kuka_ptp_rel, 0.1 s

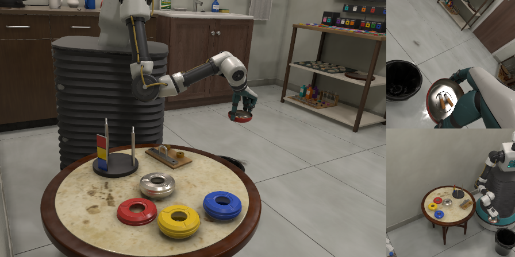R joints 19 21 114 45 -83 -32, 498 -238 592, 1 1 -100, 71 70 2, 91, tips 14 -7 124, 24 99 125, 6 99 125, -10 43 56, -22 42 51. Torso joints 138. Base. Camera 165 -1459 1030, 11 92 -38, 99 -9 6

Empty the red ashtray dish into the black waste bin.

GRIP(76.7)
SET_base({forward 0.0, left 0.0, turn_left 1.92})
